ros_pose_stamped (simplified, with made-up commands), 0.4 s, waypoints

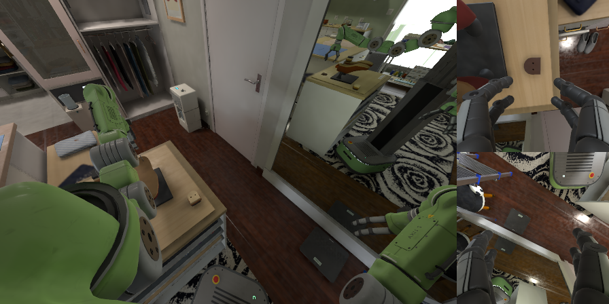R 426 -419 105, 0 0 -100, 0 100 0, 126, tips 18 -74 147, 18 74 147, -18 74 147, -18 -74 147. L 462 674 163, 0 0 -100, 65 76 0, 66, tips 18 42 147, 18 -41 147, -18 -41 147, -18 41 147. Base. Head 20 47. Camera 109 28 693, 64 23 -73, 34 -94 0
right_pose: {position: {x: 0.4255, y: -0.4194, z: 0.1054}, orientation: {x: 0.000, y: -1.000, z: -0.001, w: 0.001}}
right_gripper: {position: 0.1261}
right_thumb: {thumb_x: 0.0185, thumb_y: -0.0739, thumb_z: 0.1467}
right_index: {index_x: 0.0184, index_y: 0.0737, index_z: 0.1467}
right_middle: {middle_x: -0.0184, middle_y: 0.0737, middle_z: 0.1467}
right_ring: {ring_x: -0.0184, ring_y: -0.0737, ring_z: 0.1467}
left_pose: {position: {x: 0.4618, y: 0.6745, z: 0.1633}, orientation: {x: 0.346, y: 0.938, z: -0.001, w: 0.001}}
left_gripper: {position: 0.0663}
left_thumb: {thumb_x: 0.0181, thumb_y: 0.0416, thumb_z: 0.1466}
left_index: {index_x: 0.0184, index_y: -0.0407, index_z: 0.1467}
left_middle: {middle_x: -0.0184, middle_y: -0.0409, middle_z: 0.1466}
left_ring: {ring_x: -0.0184, ring_y: 0.0409, ring_z: 0.1465}
base: {forward: 0.0000, left: 0.0000, turn_left: 0.000}
head: {pan: 0.348, tilt: 0.819}

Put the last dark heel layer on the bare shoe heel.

right_pose: {position: {x: 0.4251, y: -0.4190, z: 0.1058}, orientation: {x: 0.000, y: -1.000, z: -0.001, w: 0.001}}
right_index: {index_x: 0.0184, index_y: 0.0736, index_z: 0.1467}
right_middle: {middle_x: -0.0184, middle_y: 0.0736, middle_z: 0.1467}
right_ring: {ring_x: -0.0184, ring_y: -0.0736, ring_z: 0.1467}
left_pose: {position: {x: 0.4567, y: 0.6813, z: 0.1160}, orientation: {x: 0.039, y: 0.999, z: -0.003, w: 0.001}}
left_gripper: {position: 0.0666}
left_thumb: {thumb_x: 0.0180, thumb_y: 0.0418, thumb_z: 0.1466}
left_index: {index_x: 0.0184, index_y: -0.0413, index_z: 0.1467}
left_middle: {middle_x: -0.0184, middle_y: -0.0411, middle_z: 0.1466}
left_ring: {ring_x: -0.0184, ring_y: 0.0412, ring_z: 0.1465}
base: {forward: 0.0001, left: -0.0001, turn_left: 0.000}
